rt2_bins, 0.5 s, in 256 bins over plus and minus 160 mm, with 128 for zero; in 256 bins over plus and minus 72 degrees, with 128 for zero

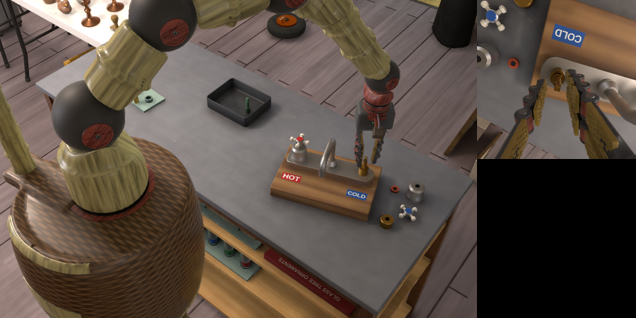R 616 -351 129, 1 0 -100, -50 87 -1, 28. Base. Camera -399 -636 1178, 57 40 -72, 54 -84 -4

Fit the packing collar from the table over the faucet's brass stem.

0 151 77 138 128 128 164 182 128 128 128
